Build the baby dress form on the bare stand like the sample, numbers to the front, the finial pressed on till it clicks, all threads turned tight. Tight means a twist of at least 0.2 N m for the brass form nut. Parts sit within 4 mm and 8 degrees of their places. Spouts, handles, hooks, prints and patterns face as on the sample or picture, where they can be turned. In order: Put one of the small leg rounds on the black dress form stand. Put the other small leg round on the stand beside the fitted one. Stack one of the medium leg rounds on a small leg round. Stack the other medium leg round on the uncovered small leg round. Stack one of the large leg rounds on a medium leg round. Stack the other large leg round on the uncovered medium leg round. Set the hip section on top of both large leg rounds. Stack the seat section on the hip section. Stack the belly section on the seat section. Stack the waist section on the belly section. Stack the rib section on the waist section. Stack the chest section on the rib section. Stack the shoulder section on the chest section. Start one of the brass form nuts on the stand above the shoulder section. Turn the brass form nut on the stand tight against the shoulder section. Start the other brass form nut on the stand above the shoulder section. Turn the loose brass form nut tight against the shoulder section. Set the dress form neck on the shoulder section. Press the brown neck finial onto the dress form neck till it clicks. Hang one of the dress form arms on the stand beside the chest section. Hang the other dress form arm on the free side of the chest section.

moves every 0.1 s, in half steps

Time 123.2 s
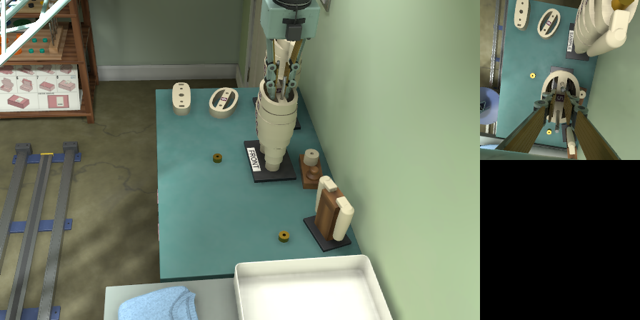C541 R539689534500600500599500516021e450568464

hold
R500502500
hold
hold
hold
R500478500
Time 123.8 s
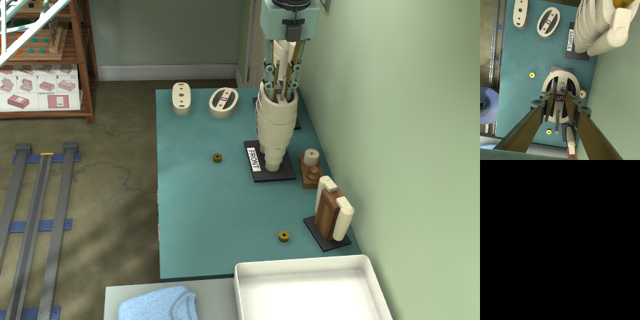C541 R539689534500600500599500516031e450568464

R498456501
R498428504
R496414508
R491408519
R483414532
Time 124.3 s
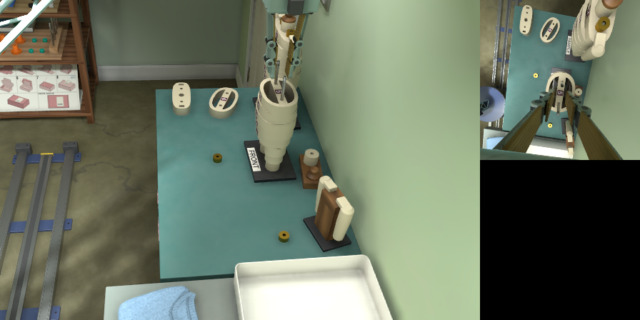C541 R538671535501600500599499516031e447563463

R477438546
R469464557
R463494571
R456520583
R454544587
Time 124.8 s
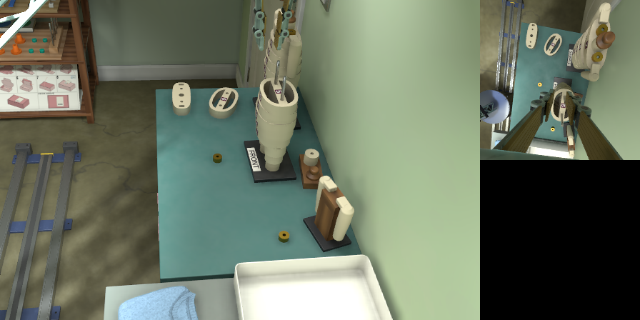C541 R530663551500600500599500516031e443567472

R455558584501500502504
R457568580501502502500
R459574576503506500529
R462578574502514499500
R464582570502520499540
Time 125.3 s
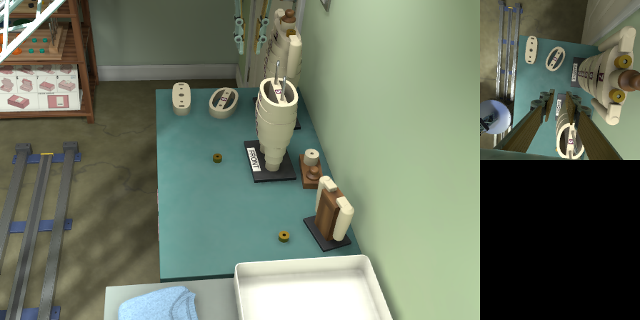C541 R519680572500600499599500511031e440581487

R465584567503522500540
R467586563503524500540
R469590559504524499540
R471594558503522498528
R471594553502522499500
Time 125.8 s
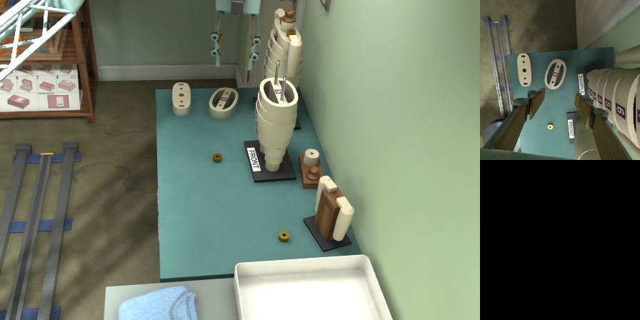C541 R510703589500600499599500490087e438598499

R475596550503522500500
R479594542503522500500
R485586533503518498500
R489574523503510498500
R494562512
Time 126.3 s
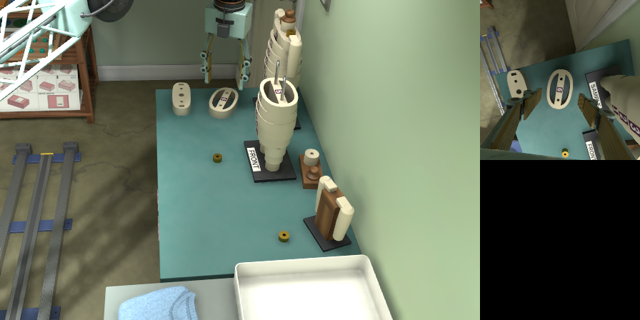C541 R505726599500600499596500473096e436615507

R500544503503502500500
R500530500
R502514499
R502508499
hold
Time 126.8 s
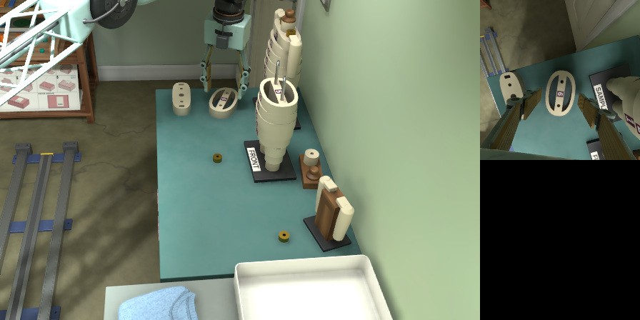C541 R505734599500600500596500472096e437619507

hold
hold
R500518500
R500536500
R500546500
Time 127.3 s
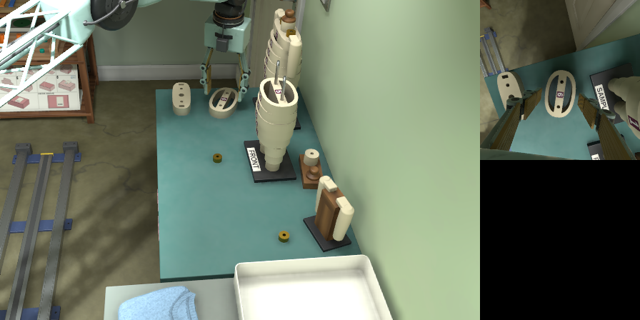C541 R505737599500600500596500472096e437620508

R500538500
R500524500
R500516500
R500508500
hold
